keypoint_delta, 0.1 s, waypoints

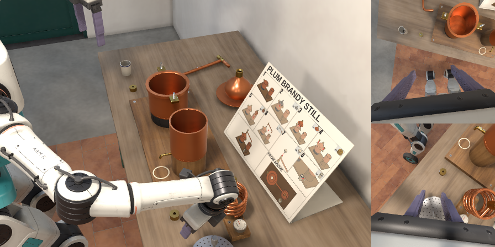R 10 961 645, -24 94 24, 70 0 71, 48. L -309 706 1201, 0 100 0, 62 0 -78, 107. Base. Camera 1053, -1 67 74, 100 1 0

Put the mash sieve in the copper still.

R505476497501501500500500500 L490524503506499518492499483
